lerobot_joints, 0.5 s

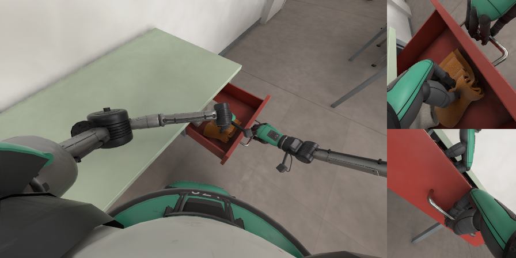R joints 67 67 -115 96 50 23 0, 437 -220 694, 38 26 -89, 46 78 42, 0, tips 16 38 124, 22 50 125, 5 46 124, -12 52 122, -28 50 109. L joints 54 15 -82 90 25 -69 47, 441 -78 719, -9 14 -99, -86 50 14, 5, tips 16 -31 125, 21 -51 126, 3 -51 127, -11 -44 120, -28 -49 109. Torso joints 244. Base. Head 9 54. Camera 123 11 1277, 47 9 -88, 15 -99 -2
{"right_j1.pos": 67.5, "right_j2.pos": 67.2, "right_j3.pos": -115.1, "right_j4.pos": 95.8, "right_j5.pos": 50.2, "right_j6.pos": 23.0, "right_j7.pos": -0.3, "right_grip.pos": 0, "right_thumb_x.pos": 15.6, "right_thumb_y.pos": 38.5, "right_thumb_z.pos": 124.1, "right_index_x.pos": 21.6, "right_index_y.pos": 49.7, "right_index_z.pos": 125.4, "right_middle_x.pos": 4.5, "right_middle_y.pos": 46.2, "right_middle_z.pos": 124.2, "right_ring_x.pos": -12.3, "right_ring_y.pos": 52.4, "right_ring_z.pos": 122.5, "right_little_x.pos": -27.6, "right_little_y.pos": 49.7, "right_little_z.pos": 108.6, "left_j1.pos": 54.3, "left_j2.pos": 14.6, "left_j3.pos": -81.5, "left_j4.pos": 89.8, "left_j5.pos": 25.1, "left_j6.pos": -68.6, "left_j7.pos": 46.7, "left_grip.pos": 5, "left_thumb_x.pos": 16.5, "left_thumb_y.pos": -31.1, "left_thumb_z.pos": 125.3, "left_index_x.pos": 21.4, "left_index_y.pos": -51.1, "left_index_z.pos": 125.9, "left_middle_x.pos": 3.3, "left_middle_y.pos": -50.5, "left_middle_z.pos": 127.0, "left_ring_x.pos": -11.1, "left_ring_y.pos": -43.8, "left_ring_z.pos": 119.8, "left_little_x.pos": -27.7, "left_little_y.pos": -48.8, "left_little_z.pos": 109.4, "t1.pos": 243.7, "forward.pos": 0.0, "left.pos": 0.0, "turn_left.pos": 0.0, "pan.pos": 8.6, "tilt.pos": 54.4}

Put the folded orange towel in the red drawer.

{"right_j1.pos": 67.6, "right_j2.pos": 67.2, "right_j3.pos": -115.2, "right_j4.pos": 95.9, "right_j5.pos": 50.1, "right_j6.pos": 23.0, "right_j7.pos": -0.2, "right_grip.pos": 0, "right_thumb_x.pos": 18.3, "right_thumb_y.pos": 56.4, "right_thumb_z.pos": 117.8, "right_index_x.pos": 20.4, "right_index_y.pos": 41.8, "right_index_z.pos": 122.5, "right_middle_x.pos": 4.6, "right_middle_y.pos": 44.9, "right_middle_z.pos": 123.5, "right_ring_x.pos": -12.2, "right_ring_y.pos": 51.7, "right_ring_z.pos": 122.2, "right_little_x.pos": -27.5, "right_little_y.pos": 49.8, "right_little_z.pos": 108.6, "left_j1.pos": 54.6, "left_j2.pos": 13.4, "left_j3.pos": -81.2, "left_j4.pos": 87.7, "left_j5.pos": 28.9, "left_j6.pos": -70.7, "left_j7.pos": 44.5, "left_grip.pos": 0, "left_thumb_x.pos": 21.3, "left_thumb_y.pos": -80.0, "left_thumb_z.pos": 98.4, "left_index_x.pos": 18.0, "left_index_y.pos": -24.3, "left_index_z.pos": 111.9, "left_middle_x.pos": 5.6, "left_middle_y.pos": -33.9, "left_middle_z.pos": 117.6, "left_ring_x.pos": -11.2, "left_ring_y.pos": -42.9, "left_ring_z.pos": 119.3, "left_little_x.pos": -27.6, "left_little_y.pos": -49.4, "left_little_z.pos": 109.4, "t1.pos": 243.8, "forward.pos": 0.0, "left.pos": 0.0, "turn_left.pos": 0.0, "pan.pos": 8.5, "tilt.pos": 54.4}
